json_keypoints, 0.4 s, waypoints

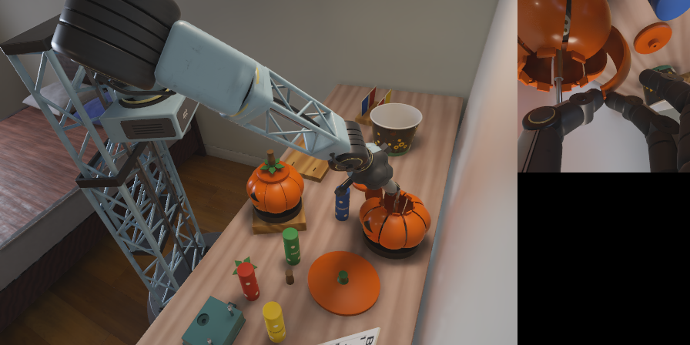R 697 -104 193, 44 47 -76, -51 83 21, 0, tips 0 -12 175, 30 51 178, 0 11 175, -30 50 178. Base. Camera 510 -794 818, -17 75 -64, 99 10 -14
{"arm": {"points": [643.6, -160.4, 285.1, 701.9, -112.5, 191.2, 691.6, -95.9, 195.4], "thumb": [0.0, -11.6, 175.5], "index": [30.3, 50.6, 178.3], "middle": [0.0, 11.0, 174.6], "ring": [-30.3, 50.3, 178.2]}, "base": [0.0, 0.0, 0.000]}

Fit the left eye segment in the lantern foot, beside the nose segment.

{"arm": {"points": [645.1, -167.9, 278.7, 704.7, -121.6, 185.0, 694.5, -104.4, 189.1], "thumb": [0.0, -3.2, 172.2], "index": [30.3, 51.4, 178.8], "middle": [0.0, -0.8, 169.3], "ring": [-30.3, 50.1, 178.3]}, "base": [-0.1, 0.0, 0.000]}
